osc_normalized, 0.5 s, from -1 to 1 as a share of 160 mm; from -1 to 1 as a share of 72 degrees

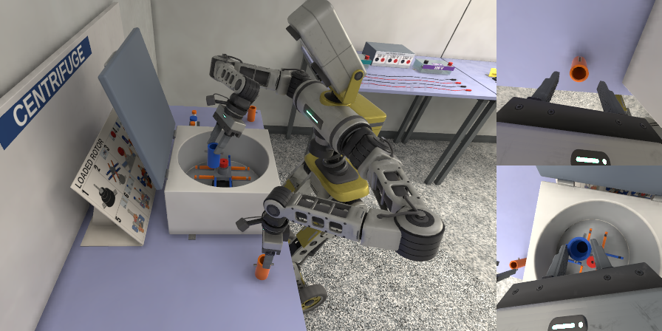R 430 -32 1015, 47 7 -88, 16 -99 0, 42. L 358 290 864, 0 0 -100, -40 -92 0, 72. Base. Camera 644 703 1585, -32 -70 -64, -94 34 10

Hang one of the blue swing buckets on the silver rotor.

[-0.111, 0.321, -0.284, -0.002, 0.000, 0.062, 0.39, 0.000, 0.000, 0.000, 0.000, 0.000, 0.000, -0.31, 0.000, 0.000, 0.000]
